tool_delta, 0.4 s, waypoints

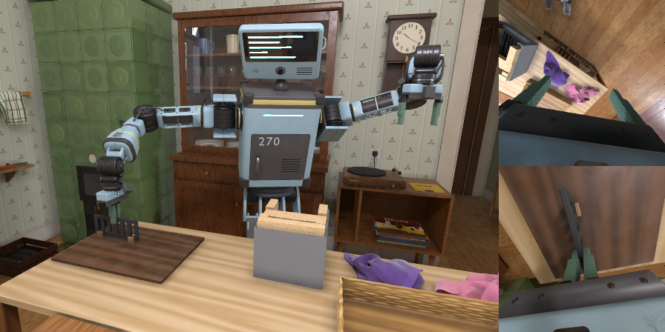R -495 455 1046, 0 100 1, -29 1 -96, 8. L 571 68 1021, 0 100 0, 99 0 10, 110. Base. Camera 543, 0 22 97, 100 -2 0

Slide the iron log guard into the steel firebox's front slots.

R520495403500500500492 L501501499500500500500 B500500500
